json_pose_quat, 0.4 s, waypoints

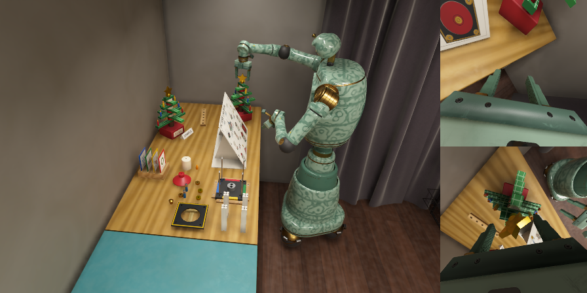R 606 -231 1103, 0 1 -100, -96 29 0, 80. L 388 -66 855, 41 -60 -68, -54 -76 35, 54. Base. Camera 164 1825 1954, 23 -79 -56, -96 -28 0
{"right": {"position": [0.606, -0.231, 1.103], "rotation": [0.005, -0.598, 0.802, 0.004], "gripper": 0.080}, "left": {"position": [0.388, -0.066, 0.855], "rotation": [0.266, 0.891, -0.217, 0.295], "gripper": 0.054}, "base": [0.000, 0.000, 0.000]}

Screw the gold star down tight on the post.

{"right": {"position": [0.608, -0.231, 1.103], "rotation": [0.006, -0.879, 0.477, 0.004]}, "left": {"position": [0.460, -0.110, 0.893], "rotation": [0.210, 0.856, -0.303, 0.363]}}
